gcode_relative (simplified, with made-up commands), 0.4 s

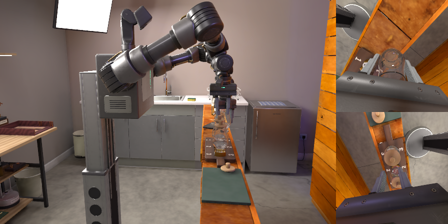R 480 -80 1204, 0 0 -100, -100 1 0, 33. L 515 210 1093, 0 0 -100, 91 41 0, 68. Base. Camera 399 -1245 1431, -13 97 -19, 99 13 -1

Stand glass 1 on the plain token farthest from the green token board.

T1 G91 G1 X7.6 Y-94.9 Z-14.5 A0.1 B-0.1 C0.0 S33.4
T2 G91 G1 X-18.0 Y-48.4 Z14.7 A0.0 B0.0 C0.0 S57.9
